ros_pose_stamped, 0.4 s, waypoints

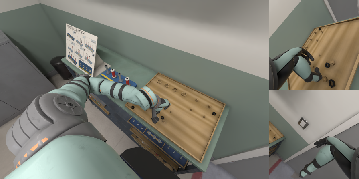R 406 -352 507, 0 0 -100, 100 0 0, 81, tips 13 -10 103, 18 89 104, 3 90 105. L 376 141 65, 0 0 -100, -94 35 0, 15, tips 14 -20 90, 14 -59 91, 5 -36 62. Base. Head 40 47. Camera 98 51 582, 45 44 -77, 64 -76 -6
right_pose: {position: {x: 0.4058, y: -0.3519, z: 0.5069}, orientation: {x: -0.707, y: -0.707, z: 0.001, w: 0.001}}
right_gripper: {position: 0.0806}
right_thumb: {thumb_x: 0.0126, thumb_y: -0.0104, thumb_z: 0.1033}
right_index: {index_x: 0.0178, index_y: 0.0890, index_z: 0.1043}
right_middle: {middle_x: 0.0034, middle_y: 0.0896, middle_z: 0.1053}
left_pose: {position: {x: 0.3758, y: 0.1408, z: 0.0654}, orientation: {x: 0.568, y: -0.823, z: 0.001, w: 0.001}}
left_gripper: {position: 0.0152}
left_thumb: {thumb_x: 0.0135, thumb_y: -0.0201, thumb_z: 0.0904}
left_index: {index_x: 0.0141, index_y: -0.0594, index_z: 0.0914}
left_middle: {middle_x: 0.0054, middle_y: -0.0364, middle_z: 0.0622}
base: {forward: 0.0000, left: 0.0000, turn_left: 0.000}
head: {pan: 0.701, tilt: 0.819}

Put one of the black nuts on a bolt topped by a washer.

right_pose: {position: {x: 0.4054, y: -0.3522, z: 0.5069}, orientation: {x: -0.707, y: -0.707, z: 0.000, w: 0.002}}
left_pose: {position: {x: 0.3714, y: 0.1237, z: 0.0451}, orientation: {x: 0.590, y: -0.808, z: 0.000, w: 0.001}}
left_gripper: {position: 0.0153}
left_thumb: {thumb_x: 0.0135, thumb_y: -0.0206, thumb_z: 0.0907}
left_index: {index_x: 0.0140, index_y: -0.0592, index_z: 0.0922}
left_middle: {middle_x: 0.0054, middle_y: -0.0364, middle_z: 0.0624}
base: {forward: 0.0001, left: -0.0002, turn_left: 0.000}
